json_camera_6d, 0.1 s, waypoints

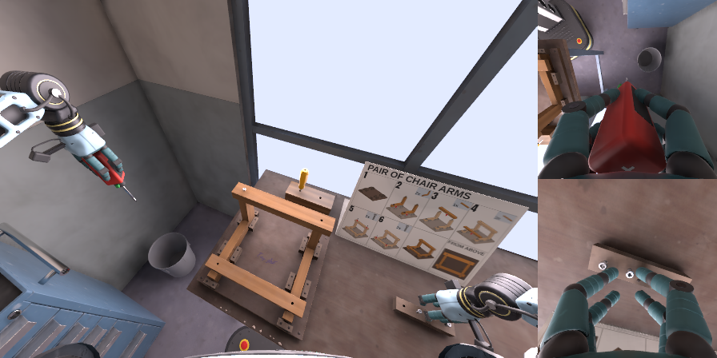R 474 380 554, 0 66 75, -100 -6 6, 22, tips 19 -19 131, 19 19 131, -19 19 131, -19 -19 131. L -450 -25 538, -1 66 75, -89 -35 30, 17, tips 19 16 130, 19 -17 130, -19 -18 130, -19 18 130. Base. Head 0 49. Camera 706, 0 -66 -75
{"right": {"position": [0.474, 0.380, 0.554], "rotation": [-0.087, 0.752, -0.653, -0.996, -0.064, 0.059], "gripper": 0.022, "thumb": [0.019, -0.019, 0.131], "index": [0.019, 0.019, 0.131], "middle": [-0.019, 0.019, 0.131], "ring": [-0.019, -0.019, 0.131]}, "left": {"position": [-0.450, -0.025, 0.538], "rotation": [-0.464, 0.661, -0.590, -0.886, -0.350, 0.304], "gripper": 0.017, "thumb": [0.019, 0.016, 0.130], "index": [0.019, -0.017, 0.130], "middle": [-0.019, -0.018, 0.130], "ring": [-0.019, 0.018, 0.130]}, "base": [0.000, 0.000, 0.000], "head": [0.002, 0.851]}

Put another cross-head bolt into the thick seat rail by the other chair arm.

{"right": {"position": [0.472, 0.378, 0.555], "rotation": [-0.087, 0.752, -0.653, -0.996, -0.064, 0.059], "gripper": 0.022, "thumb": [0.019, -0.019, 0.131], "index": [0.019, 0.018, 0.131], "middle": [-0.019, 0.019, 0.131], "ring": [-0.019, -0.018, 0.131]}, "left": {"position": [-0.450, -0.026, 0.536], "rotation": [-0.470, 0.662, -0.584, -0.882, -0.357, 0.306], "gripper": 0.002, "thumb": [0.017, -0.011, 0.116], "index": [0.022, 0.026, 0.098], "middle": [-0.016, 0.025, 0.096], "ring": [-0.016, -0.026, 0.094]}, "base": [0.000, 0.000, 0.000], "head": [0.005, 0.851]}
